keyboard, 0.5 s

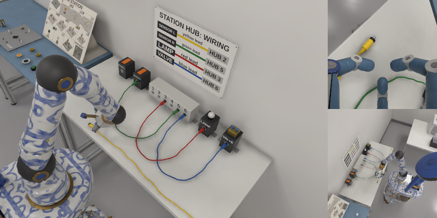R -232 911 771, -40 74 53, 45 -35 82, 29, tips 0 -23 133, 20 11 133, -19 12 133. Base. Camera 970, 4 73 68, 100 -6 0

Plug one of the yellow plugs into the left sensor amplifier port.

> a32 f23 s7 k3 q9 l4 x1
